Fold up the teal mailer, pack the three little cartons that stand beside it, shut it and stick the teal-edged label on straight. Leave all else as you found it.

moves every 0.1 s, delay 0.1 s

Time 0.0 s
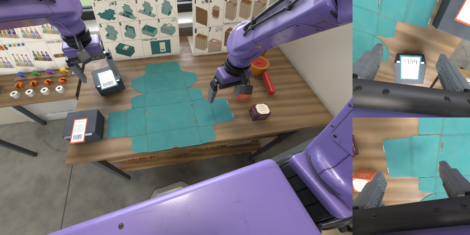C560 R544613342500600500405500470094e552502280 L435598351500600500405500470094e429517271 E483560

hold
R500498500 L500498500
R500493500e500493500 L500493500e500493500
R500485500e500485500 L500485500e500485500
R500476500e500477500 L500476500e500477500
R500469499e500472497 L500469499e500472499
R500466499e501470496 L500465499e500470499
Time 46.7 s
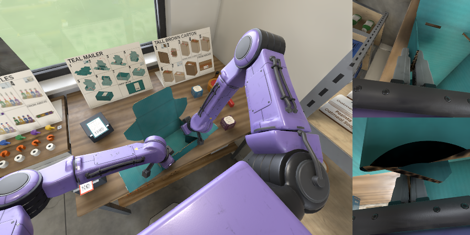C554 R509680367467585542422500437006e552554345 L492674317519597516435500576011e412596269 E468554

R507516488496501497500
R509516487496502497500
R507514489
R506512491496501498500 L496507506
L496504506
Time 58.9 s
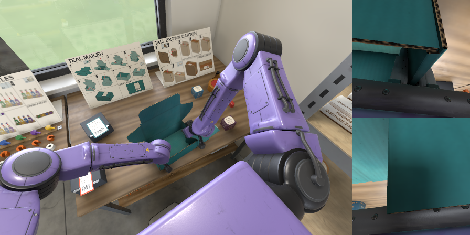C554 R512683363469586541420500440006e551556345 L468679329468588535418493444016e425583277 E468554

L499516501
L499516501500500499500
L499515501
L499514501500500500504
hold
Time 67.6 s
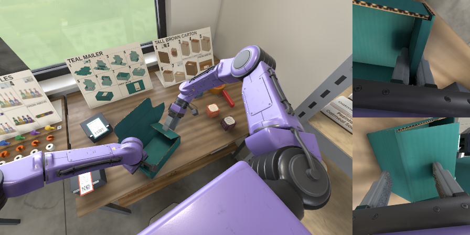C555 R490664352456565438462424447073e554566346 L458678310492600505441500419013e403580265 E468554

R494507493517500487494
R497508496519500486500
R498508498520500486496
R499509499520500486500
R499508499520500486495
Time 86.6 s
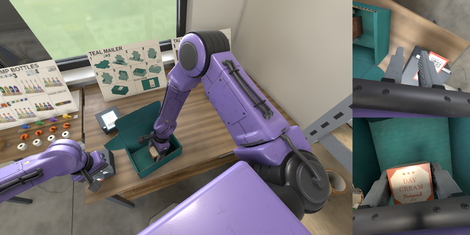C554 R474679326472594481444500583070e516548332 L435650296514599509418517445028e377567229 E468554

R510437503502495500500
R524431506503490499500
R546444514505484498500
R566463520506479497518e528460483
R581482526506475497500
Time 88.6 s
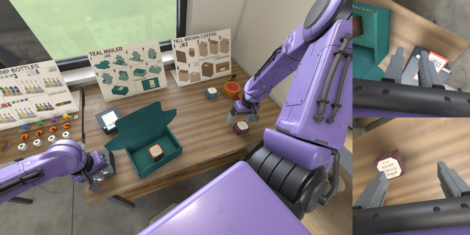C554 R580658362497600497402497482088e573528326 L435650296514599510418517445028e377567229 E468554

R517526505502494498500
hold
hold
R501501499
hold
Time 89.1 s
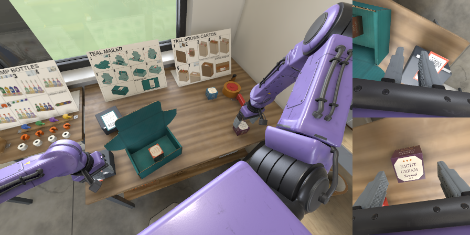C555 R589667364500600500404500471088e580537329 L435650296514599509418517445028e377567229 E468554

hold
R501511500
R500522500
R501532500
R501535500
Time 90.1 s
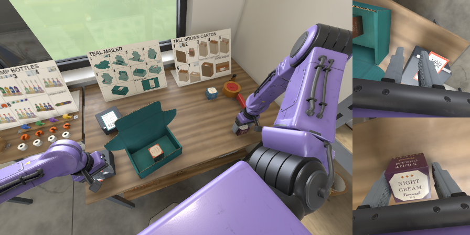C555 R589680364500600499404500471061e581547334 L434650296514599509418517445028e377567229 E468554

R500503499500500500490
R500503499500500500490
R500503500500500500490
hold
R500499500
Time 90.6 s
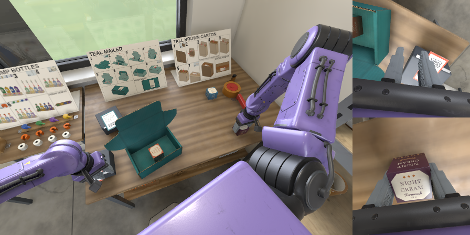C554 R590680364500600500404500470060e582548335 L435650296514599509418517445028e378567229 E468554

R500476500
R499450499500499500500
R492428498500494500500
R481423494500487500500
R462436488500477499500
R444455484499467499500
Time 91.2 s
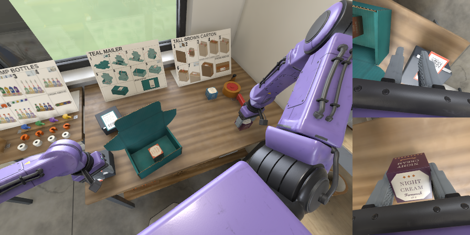C555 R587664364500600501406500466060e578533327 L434650296514599509418517445028e377567229 E468554

R429476480499460499500
R421489478499457500500
R416496476499456500500
R415499475499456501500
R414499475499456501500
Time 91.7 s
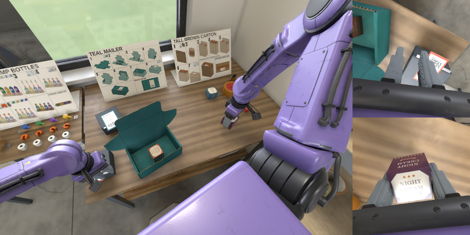C555 R562652357501600500433501425060e565521322 L435650296514599509418517445028e377567229 E468554

R414500475500456501500
R414500476500456501500
R414500475500456501500
R414500475499455501500
R413500475499455501500
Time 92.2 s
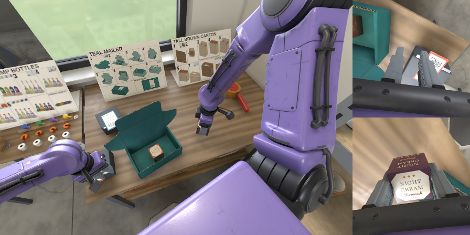C555 R529652348501600500486501401060e545519322 L435650296514599509418517445028e377567229 E468554

R414502476499455500500
R417504477500457501500
R430507480500464501500
R447509485500473501500
R468508490500483501500
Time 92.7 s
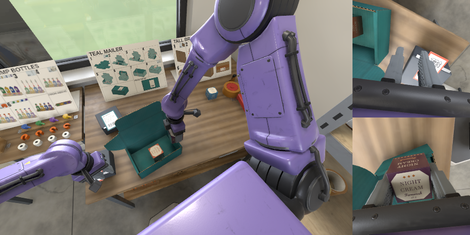C555 R497653339501600500543500410060e528523321 L435650296514599509418517445028e378567229 E468554

hold
hold
hold
hold
hold
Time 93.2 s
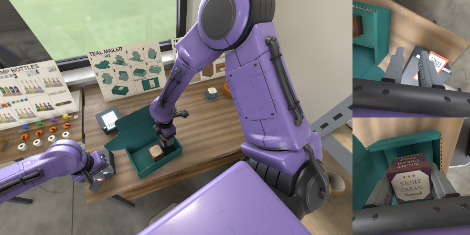C555 R489656336500600500556500417060e524525321 L435650296514599509418517445028e377567229 E468554

R500518500
R501536500
R501553500
R501557501
R500550500
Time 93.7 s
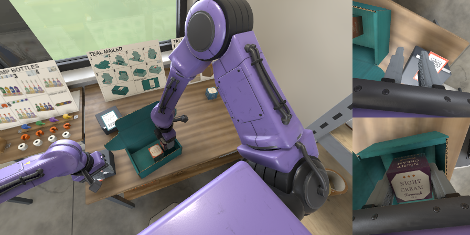C554 R489666336500600500556500417060e519531324 L435650296514599509418517445028e377567229 E468554

R501538499
R500525499
R499516498
R497510498
R495506497
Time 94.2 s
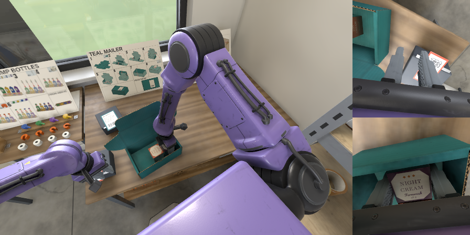C554 R489679336500600500556500417060e511543327 L435650296514599509418517445028e377567229 E468554

R496503497
R496503497500500501510
hold
hold
hold
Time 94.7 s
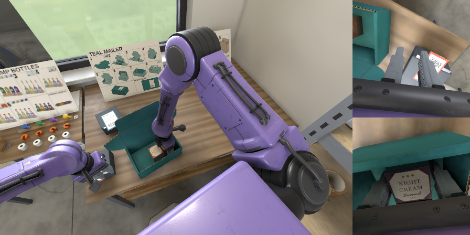C555 R488681335500600500556500417070e509545326 L435650296514599509418517445028e378567229 E468554

hold
hold
R501496500
R500478500
R502457501500502500500
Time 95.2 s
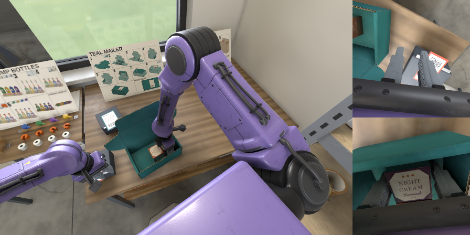C555 R488680335500600500556500417070e509545326 L435650296514599509418517445028e377567229 E468554

R510437506500507501500
R522429512501514502500
R541442524502523505500
R559462534502531506518
R573483542502537508500
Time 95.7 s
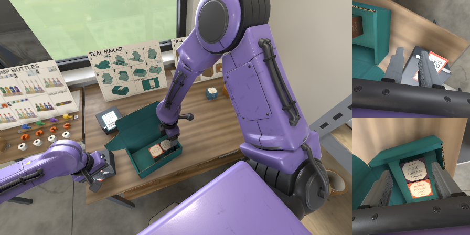C554 R495658340497600502542503409070e523527323 L435650296514599510418517445028e378567229 E468554

R579494547502539508500
R579499551502540508500
R576500555503540508500
R564500566503540507500
R553500577503539507500
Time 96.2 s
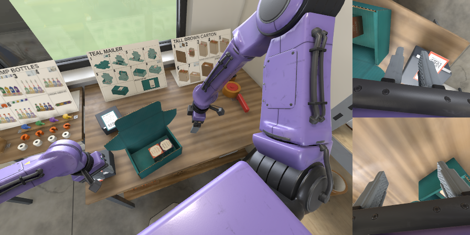C555 R524655359488599509491508401088e549523327 L434650296514599509418517445028e377567229 E468554

R543500587503539507500
R539500592503540507500
R538499593504540508500
R538499593504540508500
R538499593504540508500
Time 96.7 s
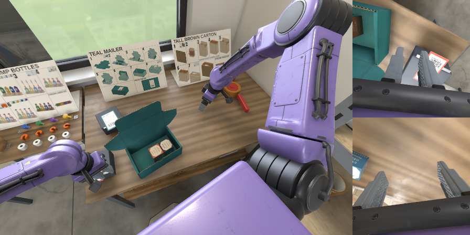C555 R541655392486597519441507419088e565533333 L435650296514599509418517445028e377567229 E468554

R537501592504540508500
R535511588504540508500
R531523580504538507500
R523533558503529506500
R514535535503518504500
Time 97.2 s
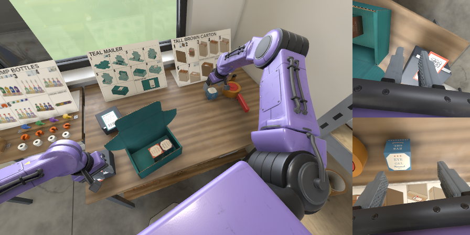C555 R554659426489595529408502460088e564553342 L435650296514599510418517445028e377567229 E468554

R506526515
hold
hold
hold
hold
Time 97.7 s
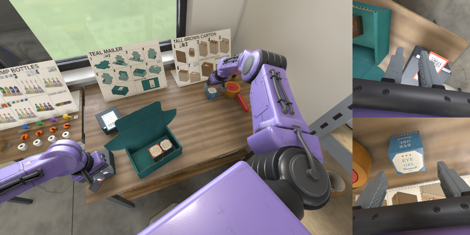C554 R557667432490594533404500471088e562567345 L435650296514599510418517445028e377567229 E468554

hold
hold
hold
R500511500
R500522500
R500532500
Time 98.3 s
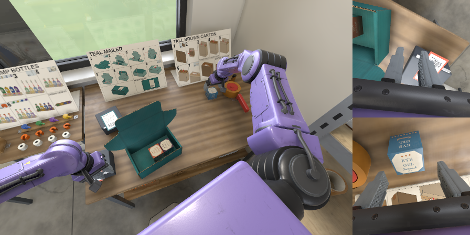C554 R557667432490594533404500471088e562568345 L435650296514599509418517445028e377567229 E468554

R500534501500499500500
R500530501
R500523500500499500460
R501513500500500500460
R501506499500500500460
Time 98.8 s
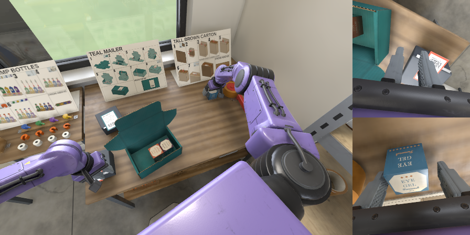C555 R556679432490594532405500470086e560580345 L435650296514599509418517445028e377567229 E468554

R500503500500500500460
R500503500500500500490
R500503500500500500490
R500503500500500500490
hold
R500498500
R500475500
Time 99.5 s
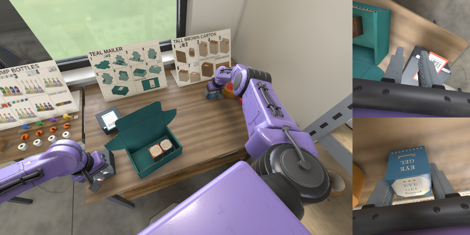C554 R557680433490594532405500470060e560582345 L435650296514599510418517445028e377567229 E468554

R499447499500499500500
R496424491500495500500
R491419477500490500500
R482436455500482500500
R475458437499476500500
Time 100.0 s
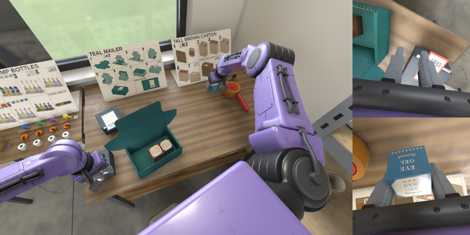C555 R555659429488594533407501464060e563562344 L435650296514599509418517445028e377567229 E468554

R468479422499471500500
R465491415499469500500
R463496411499468500500
R462498410499468500500
R461499409499468500500
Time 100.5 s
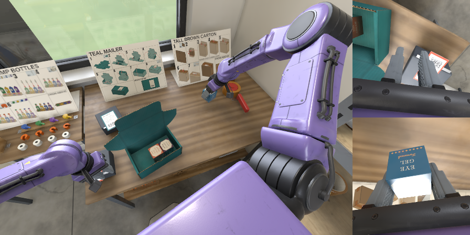C555 R543652400477594526426501432060e572539334 L434650296514599509418517445028e377567229 E468554

R462500409499468500500
R463500409499468500500
R461500411499468500500
R450499421499467500500
R437499432499467500500
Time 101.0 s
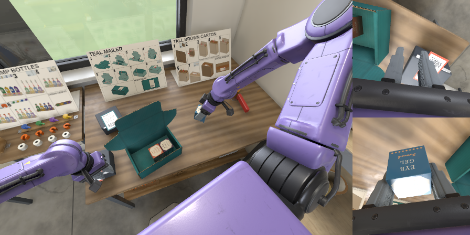C555 R528652366469594514460501408060e574529326 L434650296514599509418517445028e377567229 E468554

R427499441499468500500
R421500445499468500500
R420500447499468501500
R419500447499468501500
R420499447499468501500
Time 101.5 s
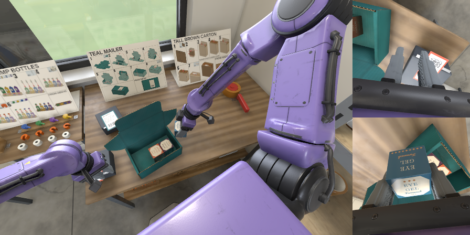C555 R501652344467594500502500400060e558526328 L435650296514599509418517445028e378567229 E468554

R420499447500468501500
R421501447500468501500
R423504448500469501500
R436507456499474501500
R452509467499480501500
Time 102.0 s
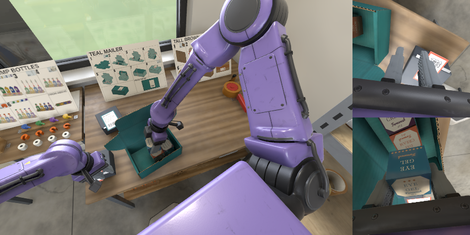C555 R468653322471594485546500411060e531531329 L435650296514599509418517445028e378567229 E468554

R472508480499488501500
R486505490
hold
hold
hold
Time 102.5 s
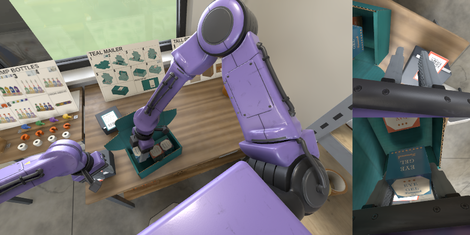C555 R461655317472594481555500417060e525535330 L435650296514599509418517445028e377567229 E468554

R500518500
R500536500
R501553500
R501557500
R501550500501499500500
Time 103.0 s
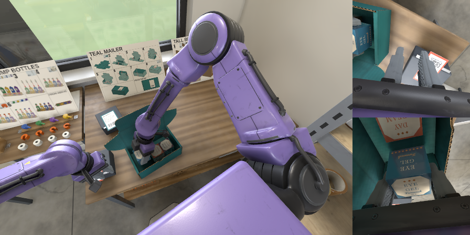C555 R461666317472594481555499417060e521541332 L435650296514599509418517445028e377567229 E468554

R501539499
R501525500
R502516500
R504509502
R505506503
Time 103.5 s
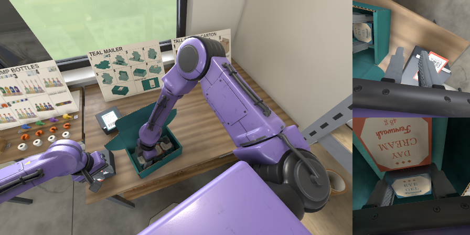C554 R461679317472594481556500417060e515552333 L435650296514599509418517445028e377567229 E468554

R505503503
R504504503500500500510
hold
R502503502
hold
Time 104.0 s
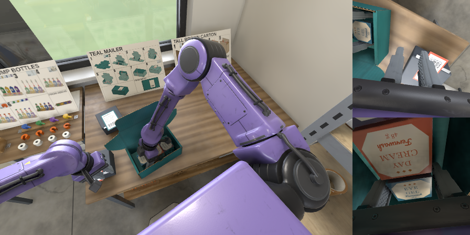C555 R462680318472594481556500417070e516554334 L435650296514599509418517445028e377567229 E468554

hold
hold
R500496499
R500478500
R501457501500502500500
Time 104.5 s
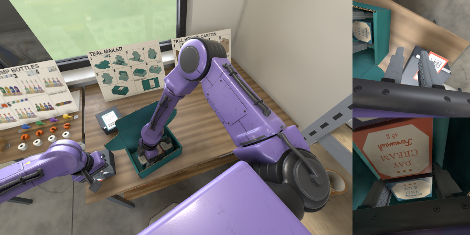C555 R463679318472594481556500417070e516553334 L435650296514599509418517445028e377567229 E468554

R508441506499509498500
R518437510497518496500
R532445518494529493500
R544458526493537491500
R554473532491543490500
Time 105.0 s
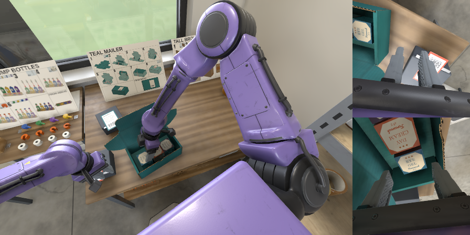C554 R468659322472595484538496408070e525537331 L435650296514599509418517445028e378567229 E468554

R560484536491546490500
R564491537491547489500
R566493538492548489500
R566494538492548489500
R566494538492548489500
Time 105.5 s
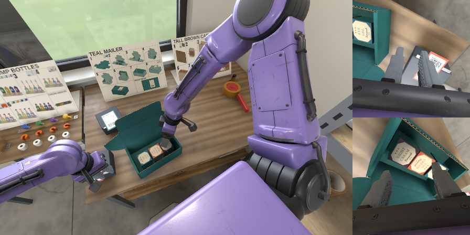C555 R491653336477597489477484404070e540526328 L435650296514599509418517445028e377567229 E468554

R566494538491547489500
R565495537491546489500
R555495531493539491500
R542496524495530493500
R526498514497518495500
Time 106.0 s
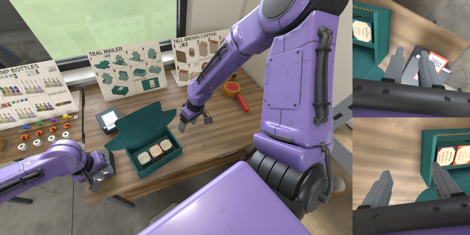C555 R516650350484598490423481439070e550522325 L434650296514599509418517445028e377567229 E468554

hold
R505500503
hold
hold
hold
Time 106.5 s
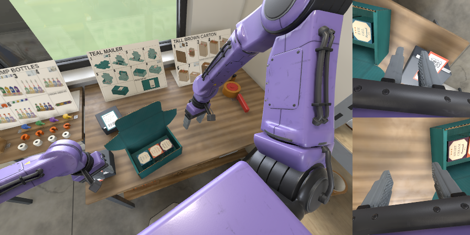C555 R520650352486598490418483445070e550522325 L435650296514599509418517445028e377567229 E468554

L513507509505499502512
L525514518509498504500
L538520526512498505500e516509541
L541522529514497506500e519513544
L538528525512498505500e520519541
Re501500499 L530533520510498504500e518523533
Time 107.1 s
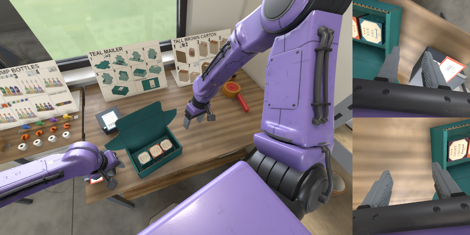C555 R520650352486599490418483445070e550522326 L443656302509598519418518445040e381570239 E468554

L520534512507499502500
L512531507
L507528504
L505526503
L504521503
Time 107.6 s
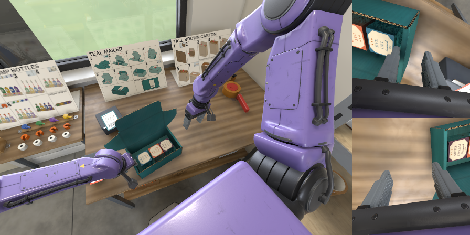C554 R520650352486599490418483445070e550522325 L451667308505596528419520446040e387577249 E468554

L503516502501500499500
L503511502502500496500
L502508502504500493500
L502505502506500491500
L503503502507500490500
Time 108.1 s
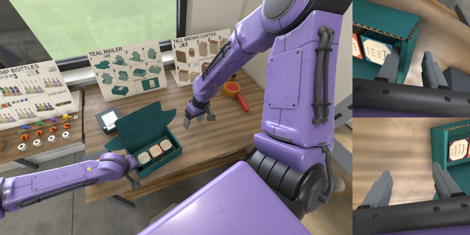C555 R520650352486598490418483445070e550522325 L453674309509595531420525446040e387582248 E468554

L503503502507500490500
L503503502507500490500
hold
L501501500
L498498499499500501500e500501499
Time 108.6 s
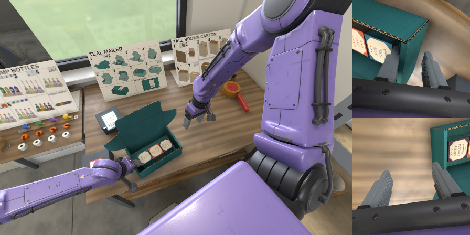C554 R520650352486598490418483445070e550522325 L454675310520590538423539449040e384585243 E468554

L497495498496500505500
L495493497494500509500
L494489496494500510500
L493478495495500508500
L491467494
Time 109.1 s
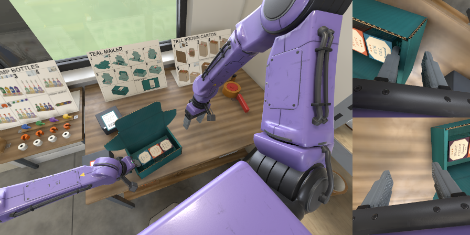C555 R520650352486599490418483445070e550522325 L453673309515593535421532447040e385584245 E468554

L492457494
L493456495e491473488
L496467497
L498481498
L500493499
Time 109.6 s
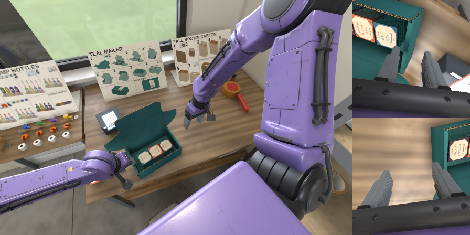C554 R520650353486599490418483445070e550522326 L450659307511594533420528447040e383573243 E468554

hold
hold
hold
L500499500e502493503
Le505484507
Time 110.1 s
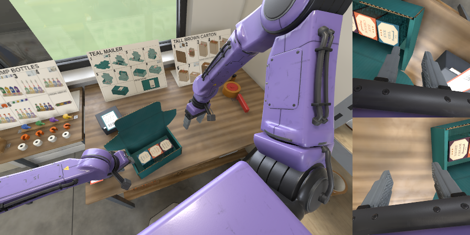C555 R520650352486598490418483445070e550522325 L450657307511594532420528447040e383572242 E468554

Le509471512
Le512465514
Le514466514
hold
hold
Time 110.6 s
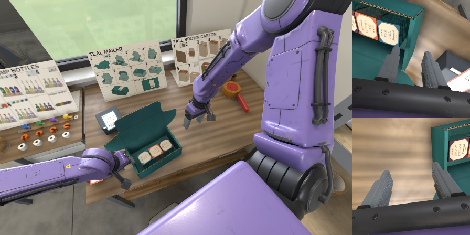C555 R520650352486598490418483445070e550522325 L450657307511594532420528447040e386563246 E468554

hold
hold
R493492494491512500524 L491489497496489490540
R485484488482524501500 L482477494491477480540
R479476485474534501500 L475466492487467472536
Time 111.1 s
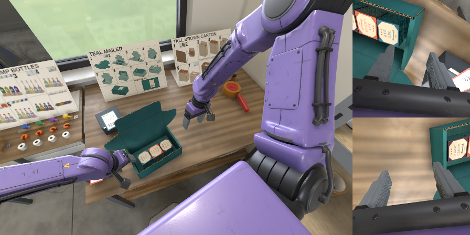C555 R518648351485598485414479454094e550522325 L448654306515594530427531439080e385559243 E468554

R476474486471538501500 L472462491486464468500e474499441
R480476498470538501500 L472460492485463467500e476505439
R485480512469539502500 L473460495485462467500e481509443
R489483525469539502500 L477461505485462467500e487509455
R491485531469539502500 L483463517485462467500e493509473
